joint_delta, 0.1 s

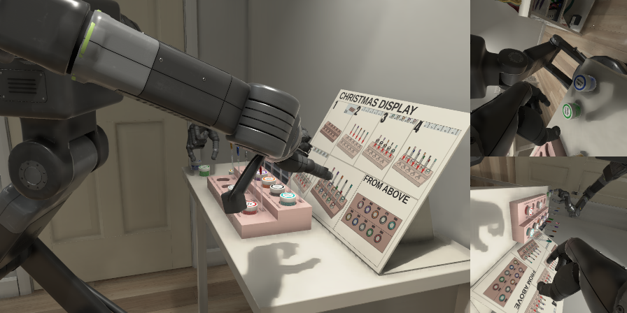R joints 98 59 -120 86 -4 46 7, 533 -215 177, 71 50 -50, -57 82 1, 25, tips 15 19 125, 15 74 126, 6 44 74, -10 41 66, -21 39 60. L joints 35 76 -58 115 -63 78 33, 249 256 63, 17 -50 -85, 95 32 0, 28, tips 14 -17 124, 15 -76 125, 6 -43 74, -10 -40 66, -22 -39 59. Torso joints 303. Base. Camera 488 -840 367, -13 96 -26, 99 13 0

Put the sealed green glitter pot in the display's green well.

R500500500500500500500499t500500500m500500499r500500500l501500499 L500490493473485536455499t500500500i500500500m500500500r500500500l500500500 B500500500
